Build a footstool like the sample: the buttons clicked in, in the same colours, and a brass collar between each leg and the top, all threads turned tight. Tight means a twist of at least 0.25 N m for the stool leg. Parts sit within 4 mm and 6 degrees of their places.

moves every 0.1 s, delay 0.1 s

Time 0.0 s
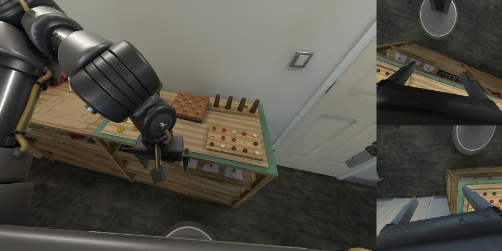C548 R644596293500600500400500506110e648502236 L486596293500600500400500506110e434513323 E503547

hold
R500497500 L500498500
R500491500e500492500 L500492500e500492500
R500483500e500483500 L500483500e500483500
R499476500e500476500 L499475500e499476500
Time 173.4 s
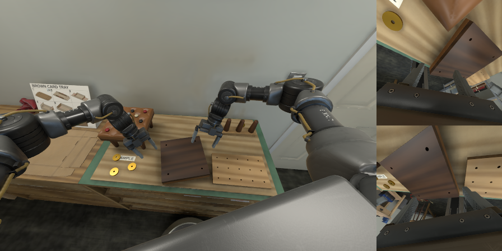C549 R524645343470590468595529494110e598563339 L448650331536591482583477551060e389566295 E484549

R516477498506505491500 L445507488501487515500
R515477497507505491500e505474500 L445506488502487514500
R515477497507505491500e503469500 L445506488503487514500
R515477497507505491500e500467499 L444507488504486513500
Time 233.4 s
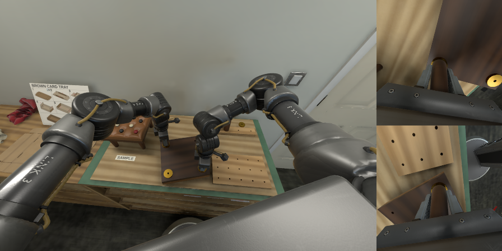C549 R522660320500600500470500405036e571567344 L470660357499600500504500400036e442562310 E484549

R500500500500562500511 L501501500500558499511
R500500500500540500500 L501501499500538500500
R500500500500517500500 L500500499500516500500
L500499500
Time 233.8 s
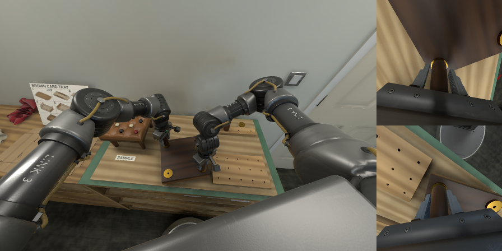C549 R522661320500600500422500438047e572569344 L470661356500600500451500413047e442559310 E484549

hold
L500500500
hold
hold
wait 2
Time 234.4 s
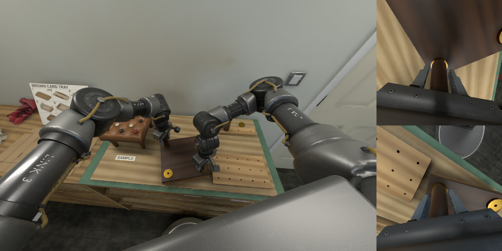C549 R522661320500600500422500438047e572569344 L470661356500600500451500413047e442559310 E484549

R500500499500475500500e498495501 L500500500500477500500
R500500499500451500500 L500500500500453500500
R500499500500436500500 L500500500500439500500
R500500500500437500500e497494501 L499500500500439500500
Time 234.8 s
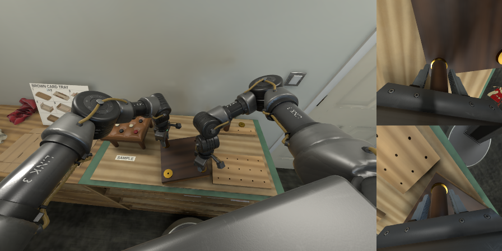C549 R522661320500600500464500407047e571567344 L470661357500600500499500400047e441562310 E484549

R500500500500435500500 L500500500500438500500
R499500500500435500500 L500500500500438500500
R499499500500435500500 L500500499500438500500
R500499500500437500500e498494501 L500500499500439500500
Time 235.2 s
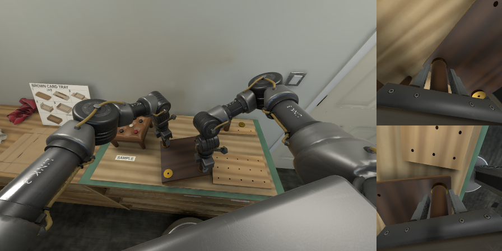C549 R522661320500600500550500413047e570565345 L470661357500600500575500434047e440568309 E484549

R500500499500436500500 L500500500500439500500
R500500500500435500500 L499500500500439500500e500503500
R500500500500435500500 L499500500500439500500e499499501
R500499500500436500500e495492501 L500499500500439500500
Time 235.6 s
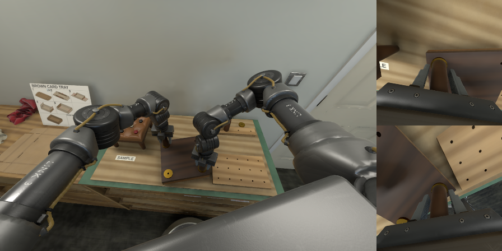C549 R522661320500600500599500485047e569563345 L470661357500600500599500513047e440570309 E484549

R500500499500437500500 L500499500500439500500e500501500
R500500500500436500500 L500500499500438500500e501500501
R500500500500436500500 L500500499500439500500e501498501
R500500500500435501500 L500500499500438500500e501500501
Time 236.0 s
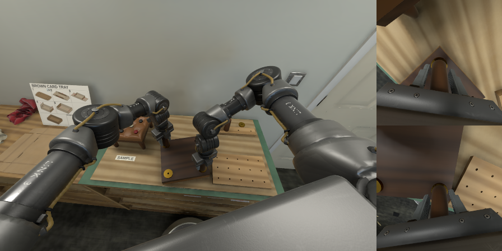C549 R522661320500600500575500566047e567561345 L470661357500600500556500583047e440570308 E484549

R500500500500436501500 L500500500500438500500e501500501
R500500499500436500500 L500500500500438500500e501501501
R500499500500435500500 L500500500500438500500e500500500
R500500500500435500500 L500500500500439500500e501500500
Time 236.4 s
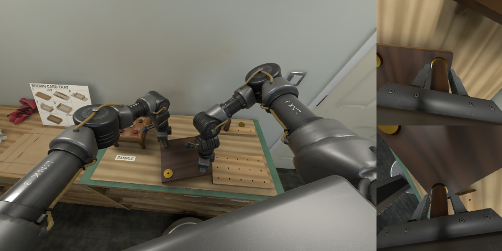C549 R521661320500600500496500600047e566558345 L470661357500600500475500597047e440570308 E484549

R500500500500435500500 L500500499500438500500e500499500
R500500500500435500500 L500499500500438500500e501499500
R500499500500436500500 L500499500500438500500
R500500500500437500500 L500500500500439500500e501501499
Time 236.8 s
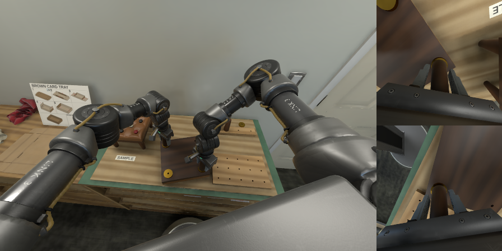C549 R522661320500600500420500560047e565556346 L470661357500600500411500545047e440570308 E484549

R500500500500436500500 L500500499500439500500e500500500
R500500500500439500483 L499500500500442500483
R500500499500459500500 L500500500500461499500
hold
